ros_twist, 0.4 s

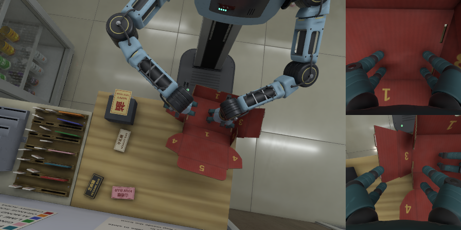R 473 -146 1000, -17 2 -99, 13 99 0, 69, tips 19 -43 129, 19 42 130, -19 43 129, -19 -43 129. L 476 40 865, 0 0 -100, 12 99 0, 70, tips 19 43 129, 19 -43 129, -19 -44 129, -19 43 129. Base. Camera 714 -137 1919, -21 -4 -98, -16 99 0

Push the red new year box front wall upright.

right_twist: {linear: {x: 0.030, y: 0.037, z: -0.106}, angular: {x: 0.02, y: 0.09, z: -0.02}}
right_gripper: {position: 0.070}
right_thumb: {thumb_x: 0.000, thumb_y: 0.000, thumb_z: 0.000}
right_index: {index_x: 0.000, index_y: 0.000, index_z: 0.000}
right_middle: {middle_x: 0.000, middle_y: 0.000, middle_z: 0.000}
right_ring: {ring_x: 0.000, ring_y: 0.000, ring_z: 0.000}
left_twist: {linear: {x: 0.000, y: 0.001, z: 0.000}, angular: {x: 0.00, y: 0.00, z: 0.00}}
left_gripper: {position: 0.055}
left_thumb: {thumb_x: -0.003, thumb_y: -0.001, thumb_z: 0.000}
left_index: {index_x: 0.000, index_y: 0.000, index_z: 0.000}
left_middle: {middle_x: 0.000, middle_y: 0.000, middle_z: 0.000}
left_ring: {ring_x: 0.000, ring_y: -0.004, ring_z: 0.000}
cmd_vel: {linear: {x: 0.000, y: 0.000}, angular: {z: 0.000}}
